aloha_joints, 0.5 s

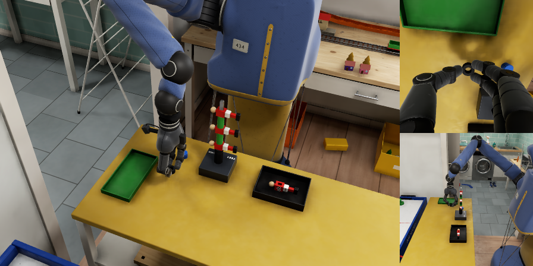R joints 128 23 -126 106 -62 27 -11, 744 -93 53, 0 -1 -100, -100 0 0, 16, tips 0 -19 175, 15 20 177, -15 20 177. Torso joints 503. Camera 1595 313 1042, -70 -26 -67, -36 93 2
[2.230, 0.396, -2.199, 1.855, -1.089, 0.477, -0.186, 0.11, 0.000, -0.019, 0.175, 0.015, 0.020, 0.177, -0.015, 0.020, 0.177, 0.503]

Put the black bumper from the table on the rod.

[2.353, 0.380, -2.162, 1.806, -1.168, 0.632, -0.232, 0.01, 0.000, -0.013, 0.173, 0.015, 0.014, 0.175, -0.015, 0.015, 0.176, 0.504]
